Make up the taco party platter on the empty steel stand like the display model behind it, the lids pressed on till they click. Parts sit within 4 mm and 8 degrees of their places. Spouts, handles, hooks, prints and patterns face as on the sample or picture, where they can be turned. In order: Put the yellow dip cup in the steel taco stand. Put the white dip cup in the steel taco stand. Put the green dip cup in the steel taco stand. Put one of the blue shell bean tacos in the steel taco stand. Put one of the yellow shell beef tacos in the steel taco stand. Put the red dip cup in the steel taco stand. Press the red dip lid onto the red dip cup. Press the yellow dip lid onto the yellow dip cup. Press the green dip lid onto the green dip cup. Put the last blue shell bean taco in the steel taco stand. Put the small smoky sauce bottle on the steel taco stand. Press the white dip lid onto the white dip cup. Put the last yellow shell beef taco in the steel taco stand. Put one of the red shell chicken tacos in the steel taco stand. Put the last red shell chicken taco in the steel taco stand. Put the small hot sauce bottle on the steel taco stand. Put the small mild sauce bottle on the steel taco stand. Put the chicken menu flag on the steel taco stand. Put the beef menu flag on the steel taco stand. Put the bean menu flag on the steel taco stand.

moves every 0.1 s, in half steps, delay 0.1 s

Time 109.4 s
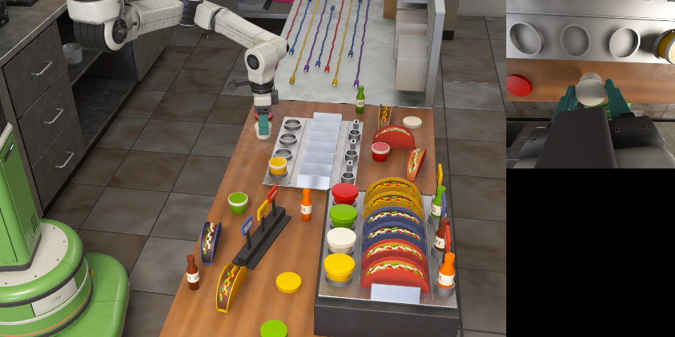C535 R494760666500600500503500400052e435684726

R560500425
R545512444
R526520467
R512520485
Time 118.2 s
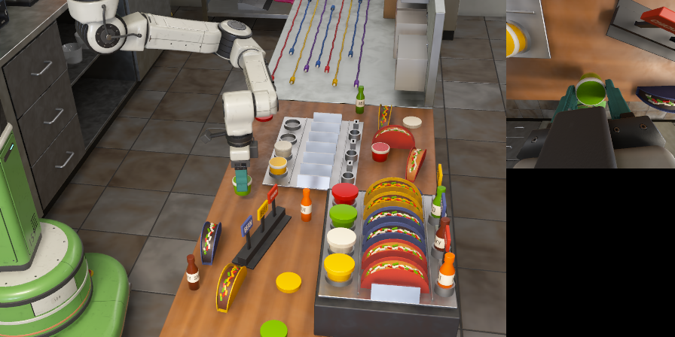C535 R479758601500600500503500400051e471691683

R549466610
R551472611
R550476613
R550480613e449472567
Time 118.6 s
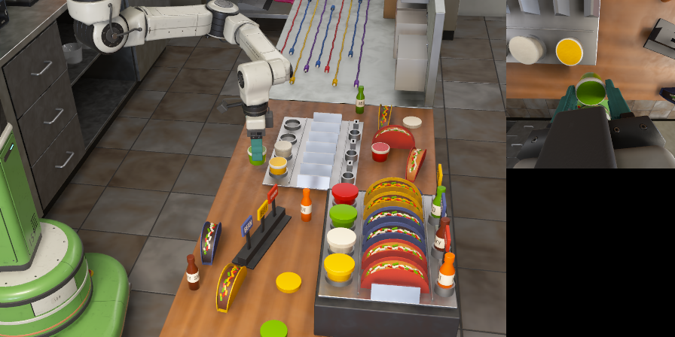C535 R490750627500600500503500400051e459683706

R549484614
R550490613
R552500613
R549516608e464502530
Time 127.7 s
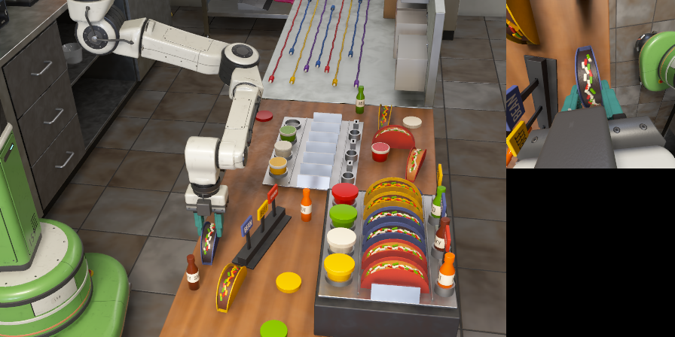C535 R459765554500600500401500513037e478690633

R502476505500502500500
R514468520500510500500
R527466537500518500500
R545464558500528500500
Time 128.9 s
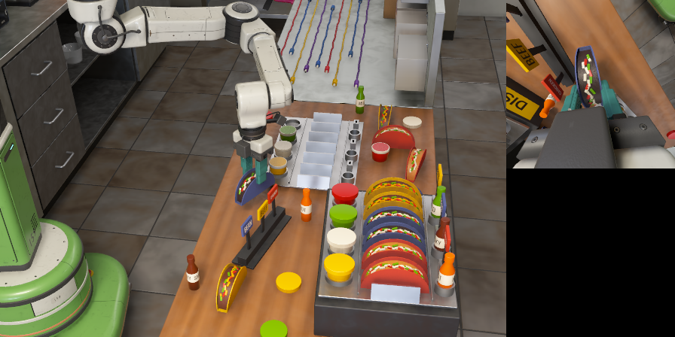C535 R488748592500600500429500570037e478676673

R576482598500550500500e475480565
R576484598500550500500e472488562
R576486598500550500500e475490553
R576492598500550500500e476496545
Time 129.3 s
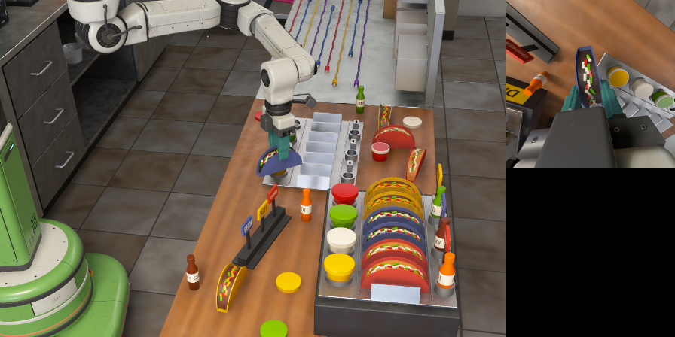C535 R507744616499600500462500593037e471671691

R578496599501550498500e479500537
R577498596501548498500e485498526
R572512593500546500500e490506518
R565520582500542500500
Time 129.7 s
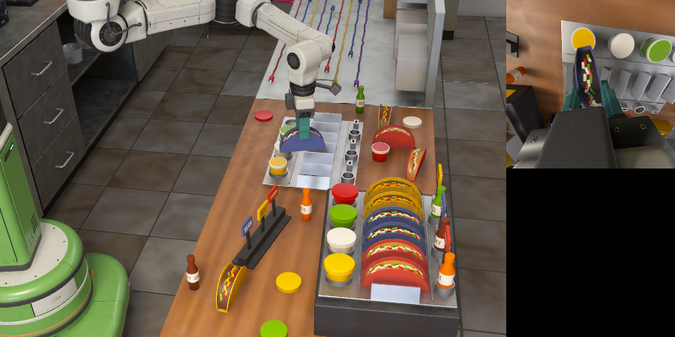C535 R523744637499600500497500600037e468671697

R551534566501534498500
R531550540501522498500
R515556518500510500500
R505548504500504500500
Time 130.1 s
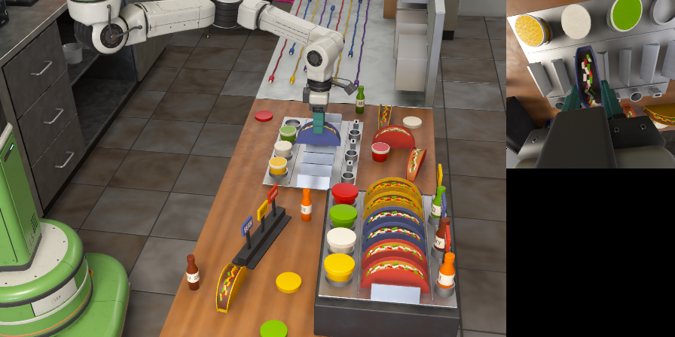C535 R533753649499600500518500598037e467678696

R500534500
R500518500
hold
hold
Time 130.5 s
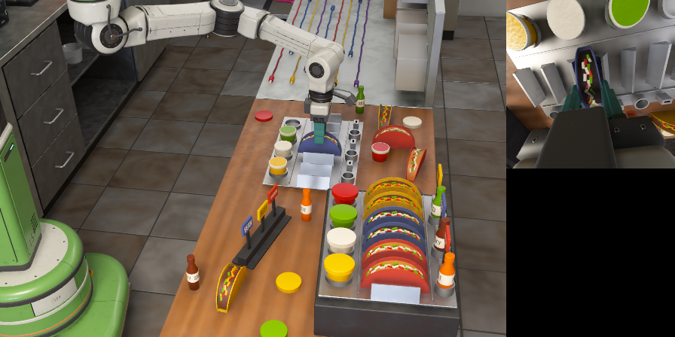C535 R533759650499600500519500598037e467681695

R498498499
hold
R500502500
R500508500499500497500
R499510497
R498510499
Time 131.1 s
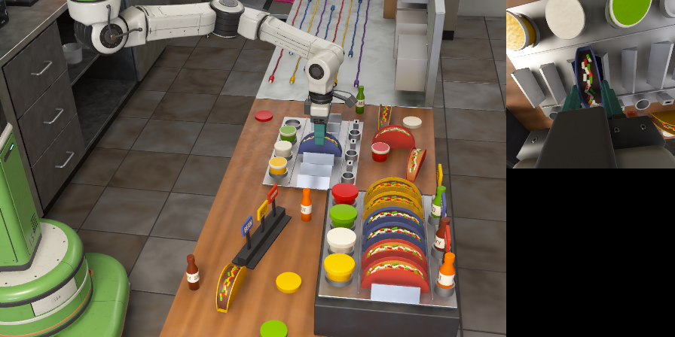C535 R533760649500600499519501598037e467682696

R501508498e501498496
R500508500
R500504500
hold
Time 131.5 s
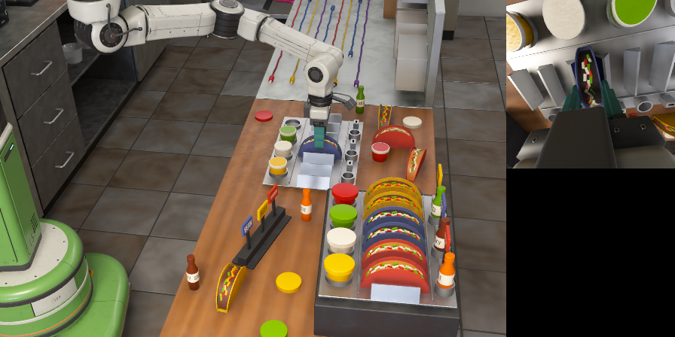C535 R533762649501600499519501598037e467682695

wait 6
R500500500500500500508
hold
hold
hold
hold
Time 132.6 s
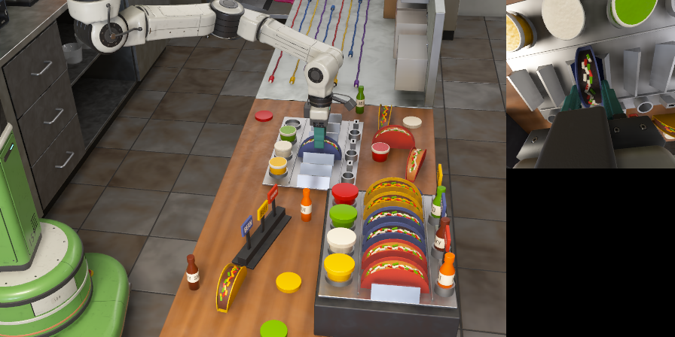C535 R533762649500600499519501598045e467682695

hold
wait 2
R500484500
R498470499
R498460495500496500500
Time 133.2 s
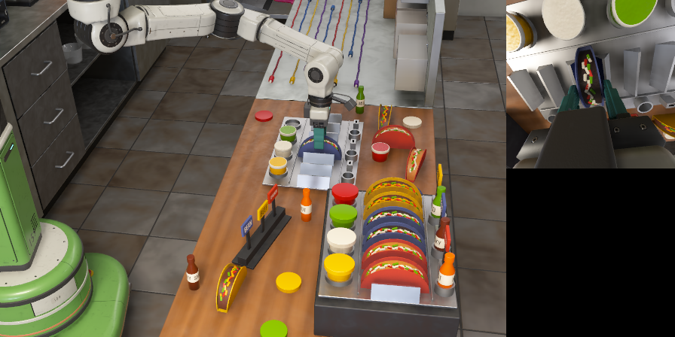C535 R533761649500600499519501598045e467682695

R496460488500490500500
R488464475500476500500
R480472459500460500500
R475476443500444500500e512482485
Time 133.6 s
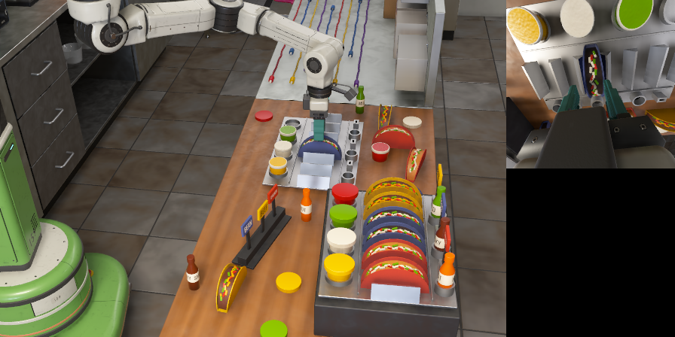C535 R531753645501600499506501600045e468677696

R469478430502432501500e517480476
R465480424502426501500e515486476
R465484424500424500500e516494472
R465486424497424501500e517492470
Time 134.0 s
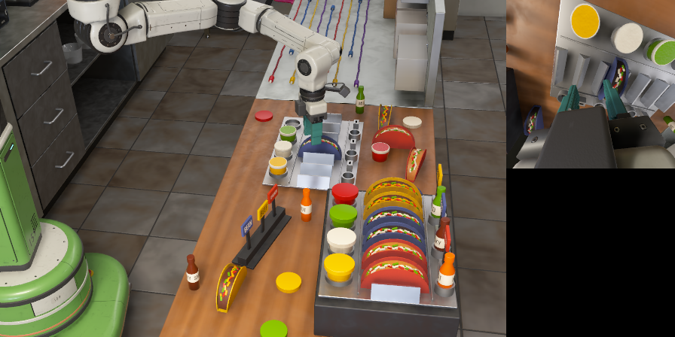C535 R526749633501600500464500593045e470674692

R465488422499424502500
R465488422500424500500
R465486422500424500500
R464488422500424500500e518496455
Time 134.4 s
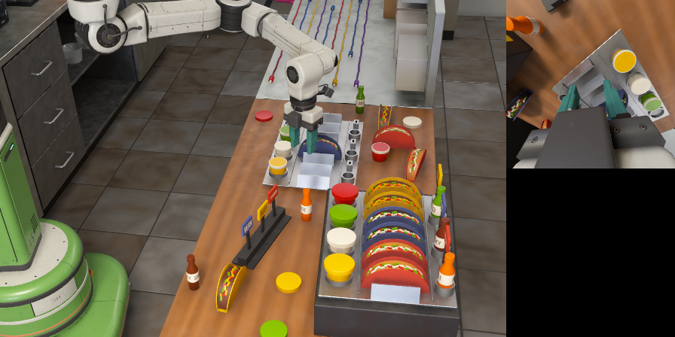C535 R518746616501600500420501560045e474673685

R465490422500424500500e520490448
R465492422500422500500e518494447
R465492424499422502500e516502446
R465488422497424501500e514498448
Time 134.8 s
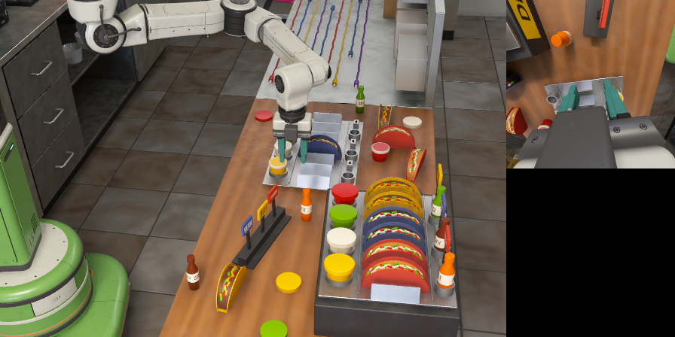C535 R511744599501600501400501507045e478672674

R465490422500424500500
R465492422500424500500
R465492424500424500500
R465492424500424500500e506500439
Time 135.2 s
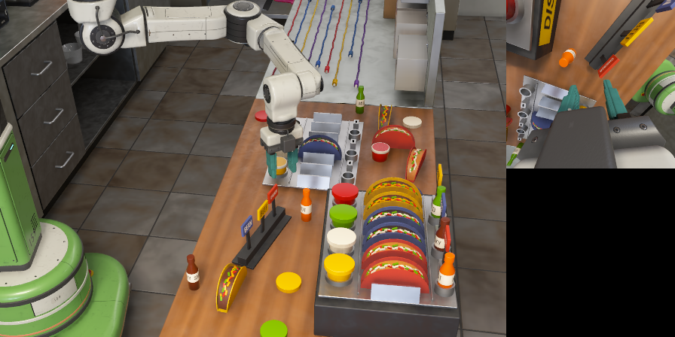C535 R502742581500600500415500447045e481673658

R464494422500424500500e505498432
R465494422500424500500e502498433
R465496422498422499500e500500434
R465496424498422499500e497504429
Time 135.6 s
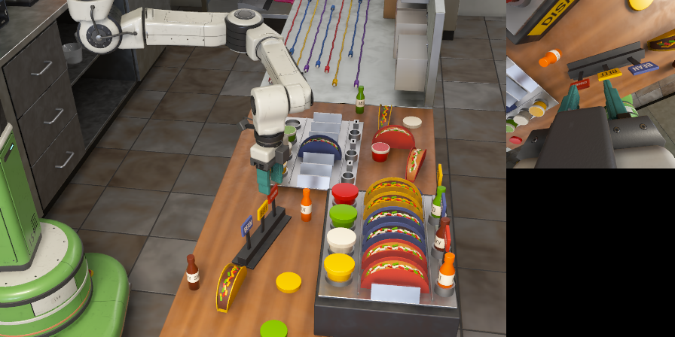C535 R496741566500600500451500413045e482672647

R465496424500424500500e493502428
R465500422500424500500e489504427
R465500422500424500500e486502423
R465504422500424500500
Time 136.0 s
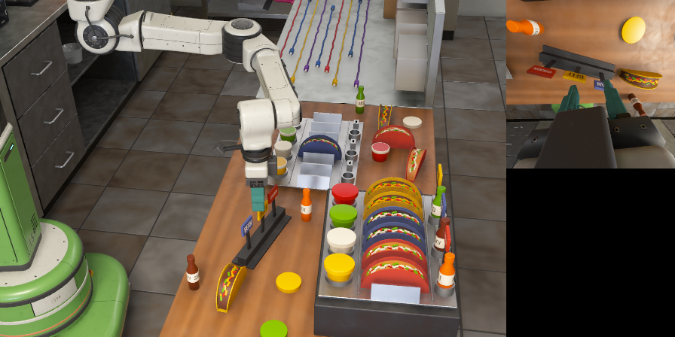C535 R489740549500600500506500400045e481673631

R465506422498424499500
R463510424498424499500
R465514424500424500500e471508426
R467522425501426498500e465508422
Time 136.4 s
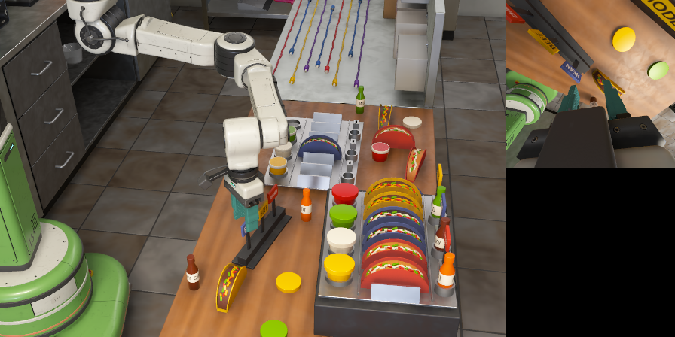C535 R481742533500600500558500419045e476675615

R469530430499432497500e464518428
R473542444498444499500e467526444
R480546459498458499500e471526454
R490542475500476500500e478522471
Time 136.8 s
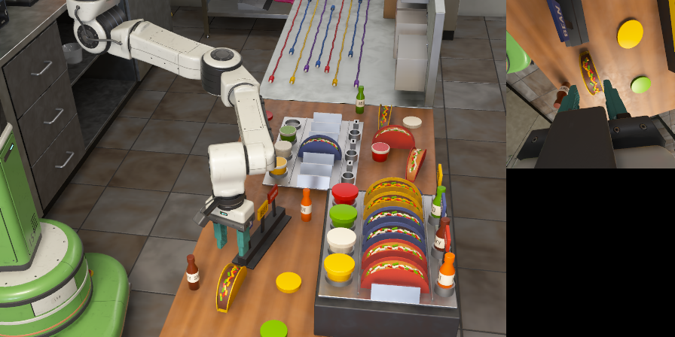C535 R474750517500600500592500460045e467680597

R495530490500490500500
R499516497
hold
R500500500
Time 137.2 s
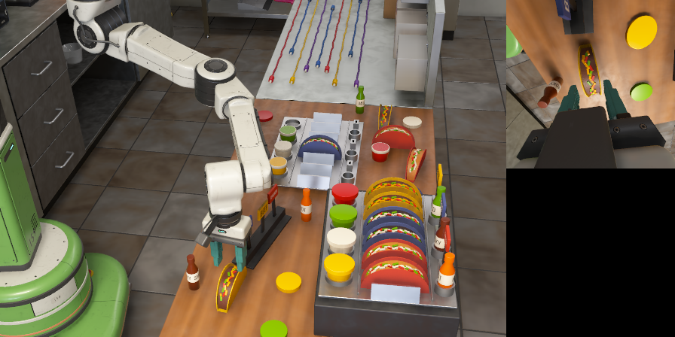C535 R473755515500600500594500467045e465682595

hold
R500500500
R500508500
R500516500
R497530501
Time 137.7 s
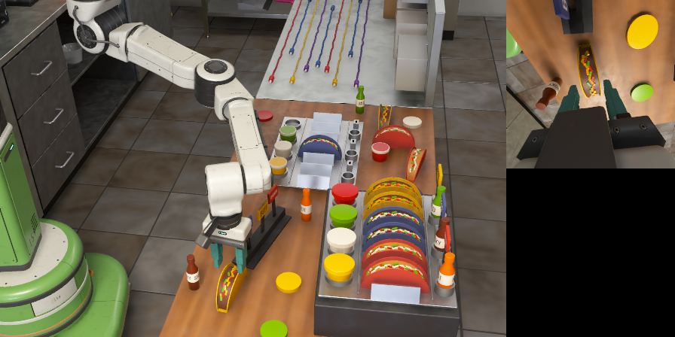C535 R473757515500600500594500467045e465684595

R498540499
R500536500
R500524500
R500510500
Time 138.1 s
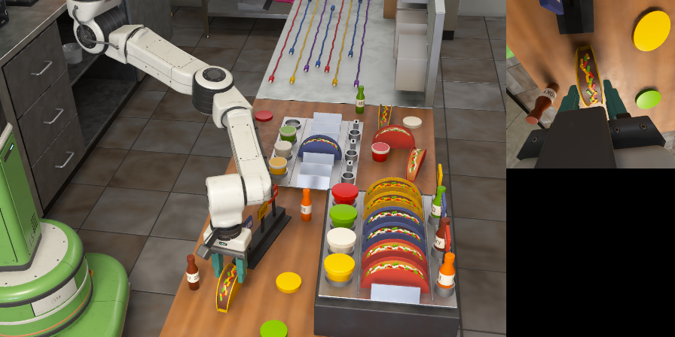C535 R473764515500600500594500467045e463688595

R500504500500498500500
hold
hold
R500498500500500500495
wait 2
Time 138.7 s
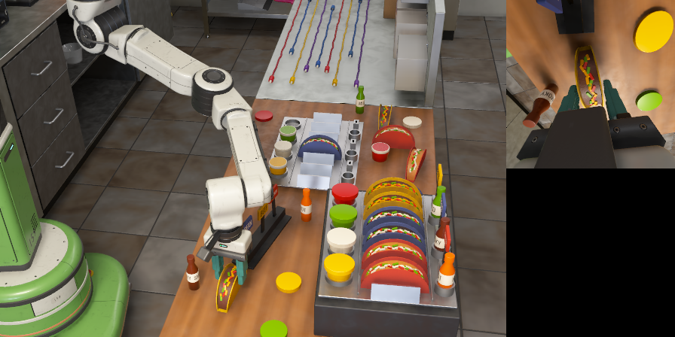C535 R473765515500600500595500468045e463688594

hold
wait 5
R499500502500500500497
R499500502500500500497
hold
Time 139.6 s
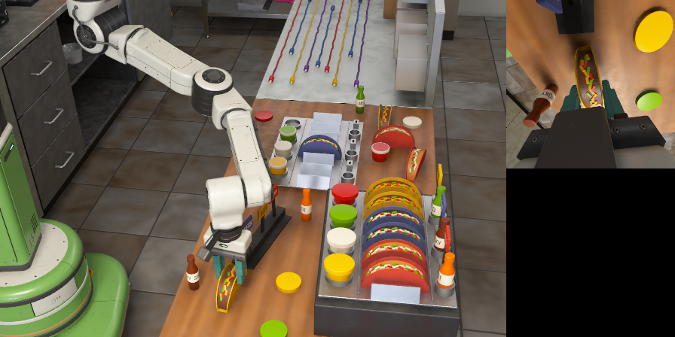C535 R473765515500600500595500468040e463688595

hold
hold
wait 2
R500484500
R500466500
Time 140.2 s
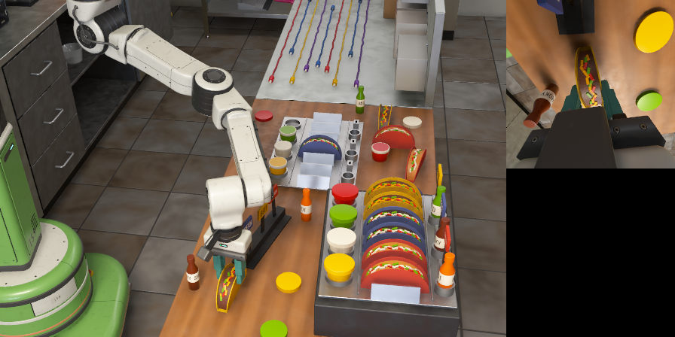C535 R473765515500600500595500468037e463688595

R500436500e514462509
R498410499e516446508
R500390500e516438510
R502386505500502500500e516440510
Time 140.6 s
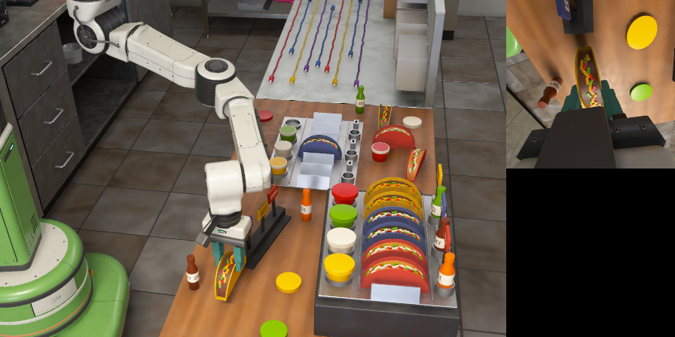C535 R473749515500600500595500468037e467677596

R510400525500506500500e523450531
R520422547500512500500e531460551
R534448579500520500500
R542470605500526500500
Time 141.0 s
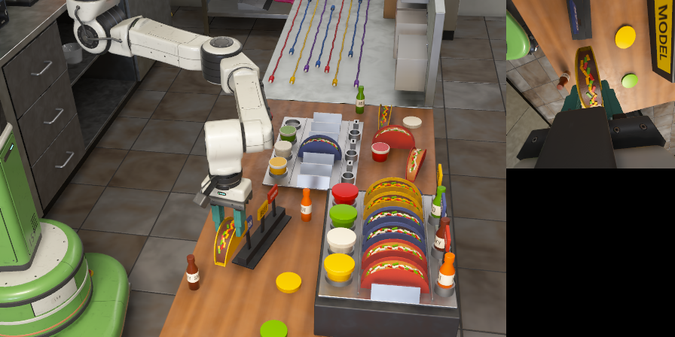C535 R475731520500600500593500463037e471670603

R548488618502530501500e543490614
R549500623502532501500e533494617
R549508623501532503500e526500621
R550510623499530502500e516506618
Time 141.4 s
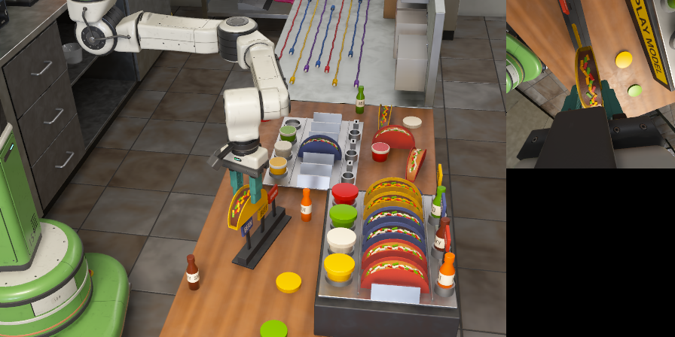C535 R486728547501600500581499442037e481667633

R550510623502530501500e508504617
R550508623502532501500e501500613
R549510623502532501500
R549510623500530500500
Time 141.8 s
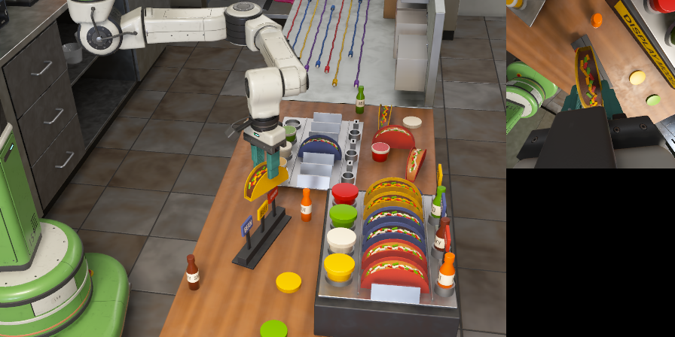C535 R496730571500600500568500427037e482668652

R549510621500530500500e479504603
R549510621502530501500e476500593
R549508621502532501500e470502591
R549512623500532500500e469506582
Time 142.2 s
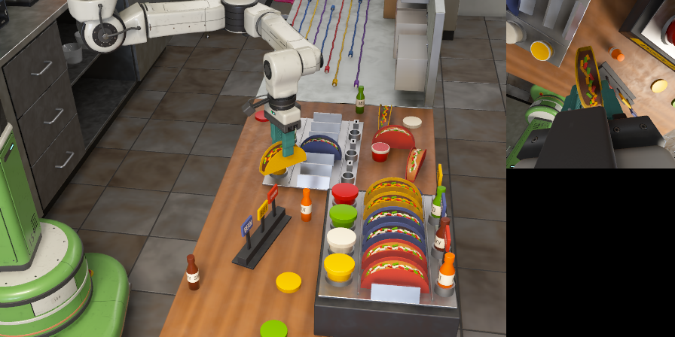C535 R507732600500600500547500412037e476670679

R550510623500530500500e467498577
R549512623500530500500
R549512621500532500500
R549514621503532499500e466504554
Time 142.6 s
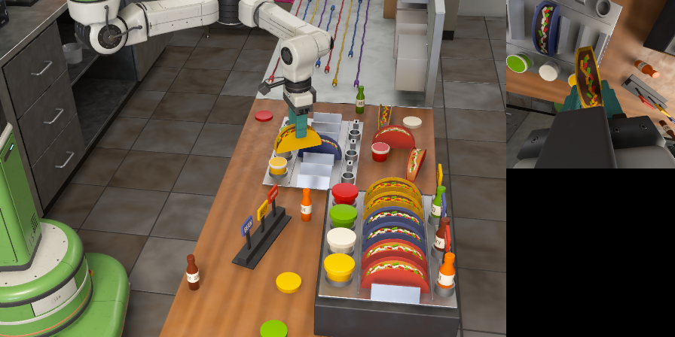C535 R517735623500600500528500404037e471670692

R549520621503532499500e470506545
R549522621500530500500e475510536
R550528619500530500500e474514531
R549532616501530498500e485516520
